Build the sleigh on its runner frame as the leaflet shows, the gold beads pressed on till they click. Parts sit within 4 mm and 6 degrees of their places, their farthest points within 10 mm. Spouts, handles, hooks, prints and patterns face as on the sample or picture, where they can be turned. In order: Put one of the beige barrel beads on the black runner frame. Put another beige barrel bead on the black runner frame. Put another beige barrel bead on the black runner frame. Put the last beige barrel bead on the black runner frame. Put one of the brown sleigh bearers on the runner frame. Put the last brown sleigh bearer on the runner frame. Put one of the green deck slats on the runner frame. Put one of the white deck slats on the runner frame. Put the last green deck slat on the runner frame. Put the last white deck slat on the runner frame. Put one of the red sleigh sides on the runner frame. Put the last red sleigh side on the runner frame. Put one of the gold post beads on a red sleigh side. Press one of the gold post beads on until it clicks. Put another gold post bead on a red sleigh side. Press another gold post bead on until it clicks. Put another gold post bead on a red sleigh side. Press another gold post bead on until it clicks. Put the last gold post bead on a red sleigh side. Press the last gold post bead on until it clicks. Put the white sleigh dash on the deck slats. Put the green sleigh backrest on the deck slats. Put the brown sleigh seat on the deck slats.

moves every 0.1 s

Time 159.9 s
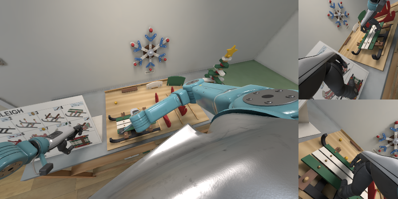C552 R480639318500600500472500596028t517517607i516577608m506543574e552582326 L415620283500600500481500402027t516482607i516424608m506457574e377559196 E465552

Rt499501499i500499499
R500499500
hold
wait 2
R500496500
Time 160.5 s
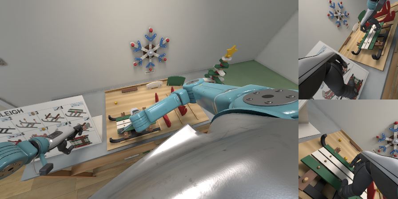C552 R480639318500600500472500596027t516518606i516576607m506543574e552581326 L415620283500600500481500402027t516482607i516424608m506457574e377559196 E465552

R500492500
R500493500
hold
hold
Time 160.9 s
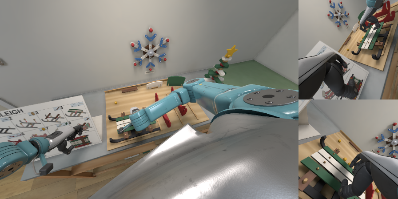C552 R480636318500600500472500596027t516518606i516576607m506543574e552581326 L415620283500600500481500402027t516482607i516424608m506457574e377559196 E465552

hold
Rt500500501i500501502
Rt502496508i500507510m499501511
Rt502487516i502518517m498515535
Rt500477515i505524513m499537546
Rt498475508i507519506m501557536
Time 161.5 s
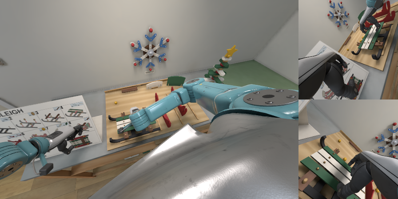C552 R480636318500600500472500596058t518504622i518596624m505557610e552581326 L415620283500600500481500402027t516482607i516424608m506457574e377559196 E465552

Rt500483501i506507501m502546516
Rt498493499i503503500m501528502
hold
Rt499499500m500504499
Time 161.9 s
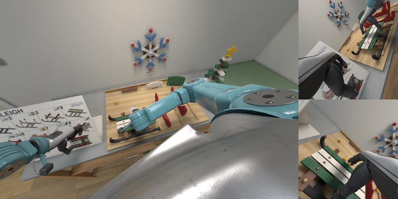C552 R480636318500600500472500596096t516488623i523605625m506605626e552581326 L415620283500600500481500402027t516482607i516424608m506457574e377559196 E465552

hold
hold
R506494504500497500500t500507501i500494501m500498500
R513489508500493500500t500513501i500489501m500492500e519484509
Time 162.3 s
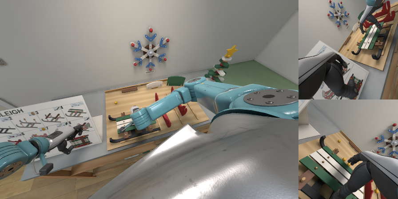C552 R482635319500600500469500595096t516492624i523601625m506605625e554580327 L415620283500600500481500402027t516482607i516424608m506457574e377559196 E465552

R519489511501489501500t499515501i500486501m500488500e530478510
R523493513501486501500t499513500i500488500m500488500
R525495515500486500500t500513500i500488500m500488500
R525497515500486500500t500513500i500489500m500488500
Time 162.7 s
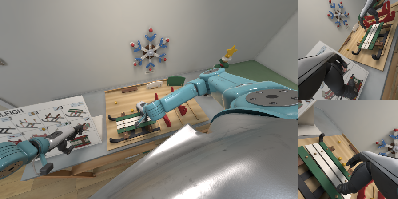C552 R490632324499600501454499589067t515507624i523587625m506591625e568570330 L415620283500600500481500402027t516482607i516424608m506457574e377559196 E465552

R525498515501485500500t500513500i500488500m500488500
R525498515501485500500t500511500i500488500m500488500
R525499515500486501500t500509500i500488500m500488500
R525500515500486501500t500509500i500488500m500488500
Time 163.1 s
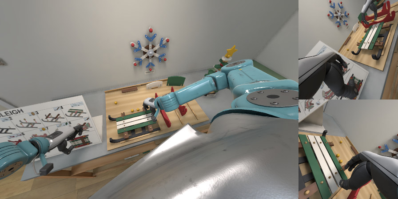C552 R501631330499600502436498576037t515521624i523571626m506575625e585560327 L415620283500600500481500402027t516482607i516424608m506457574e377559196 E465552

R526500515500486500500t500509500i500494500m500488500
R525500515500486500500t500503500i500496500m500495500
R525500514500486501500t500503500m500496500
R525500514500486501500t501506499i500495499m500497499
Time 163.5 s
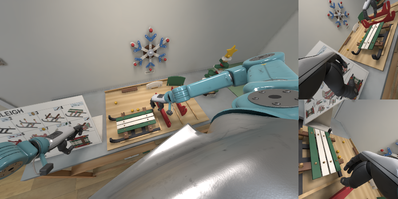C552 R513631337498600502419497559021t515529624i523564626m506565625e597550321 L415620283500600500481500402027t516482607i516424608m506457574e377559196 E465552

R525501514500485500500t500501500i500499500m500498500
R524501514500485500500t500505499i500497499m500497499
R523501514500487501500t500499500i500501500m501500500
R522501513501488501500m500501500
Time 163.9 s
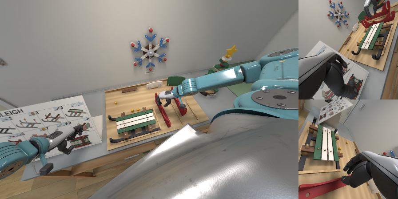C552 R523632343496600501409496542015t515532624i523562625m507563625e604544316 L415620283500600500481500402027t516482607i516424608m506457574e377559196 E465552

R520501512501488501500
R518501511500489500500
R517501511500490500500
R518501510500490500500
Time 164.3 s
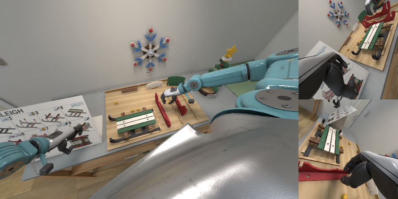C552 R531632348496600501404495527018t515531624i523563625m506564625e606542314 L415620283500600500481500402027t516482607i516424608m506457574e377559196 E465552

R519502511500488500500
R520502512500487501500
R522503513500486501500
R524503514500486501500
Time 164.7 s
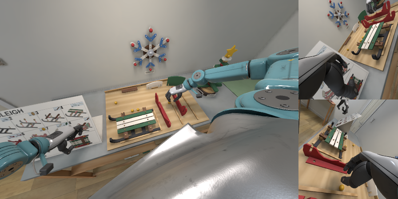C552 R541633353495600500400495508018t515531624i523563625m506564625e606542314 L415620283500600500481500402027t516482607i516424608m506457574e377559196 E465552

R524505514500485501500
R524506515500485501500
R524508515500486501500
R522510514500487500500
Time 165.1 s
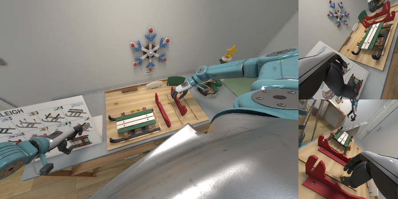C552 R551636359493600499401493487018t515530624i523563625m506564625e603544317 L415620283500600500481500402027t516482607i516424608m506457574e377559196 E465552

R517512510501490500500
R510512506501494500500
R505507503e493501507
Re497499504
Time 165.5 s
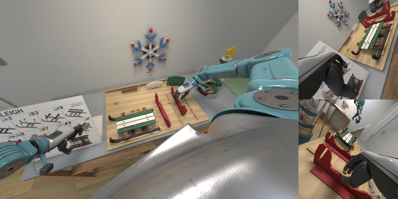C552 R555639362493600499402492480018t515530624i523563625m506564625e599547320 L415620283500600500481500402027t516482607i516424608m506457574e377559196 E465552

hold
hold
R500500500
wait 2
R500507500499499500500
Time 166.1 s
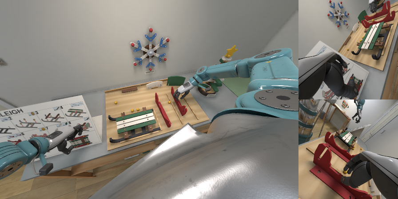C552 R555639362493600499402493480018t515530624i523563625m506564625e599547320 L415620283500600500481500402027t516482607i516424608m506457574e377559196 E465552

R499514500
R498517500
R499516500t500502500i500498500m500498500
R500513500i500499500m500499500
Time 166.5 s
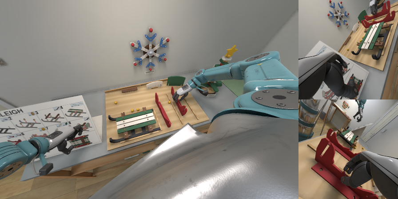C552 R554646362493600498403492479017t515531624i523562625m506563625e595551322 L415620283500600500481500402027t516482607i516424608m506457574e377559196 E465552

R500510500t501508498i500496499m500496499e497509500
R499506500t500502500i500498500m500497500e500506497
R500502499500500499500t500505499i500498499m500497499
Rt499498501i500500501m500500501
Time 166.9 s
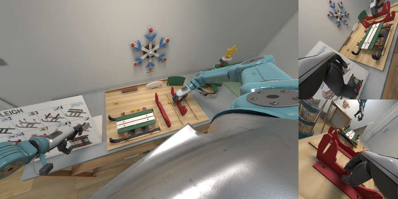C552 R554649361493600498402493479009t516536623i523559625m506560625e595554322 L415620283500600500481500402027t516482607i516424608m506457574e377559196 E465552

Rt499500500i500499500m500499500
Rt500506498i500496499m500496499
Rt500502501i500497500m500496500
Rt500501501i500497501m500496501
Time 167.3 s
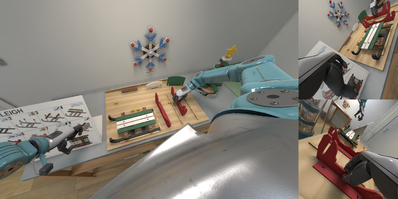C552 R554648361494600498402493479004t515538623i524557625m506557625e595554322 L415620283500600500481500402027t516482607i516424608m506457574e377559196 E465552

Rt500499500i500501500m500501500
Rt501508496i499497498m500497497
Rt502516493i499494497m500494496
Rt502516493i499493497m500493496
